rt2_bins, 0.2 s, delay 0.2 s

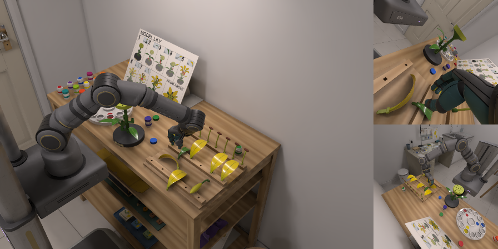R 432 -206 88, 7 0 -100, 6 100 0, 24, tips 13 21 104, 17 57 105, 3 57 105. Base. Camera -243 -942 1022, 54 55 -64, 71 -70 0

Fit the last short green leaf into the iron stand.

0 128 128 128 128 128 128 182 128 128 128 128 128 128 128 128 128 128 128 128
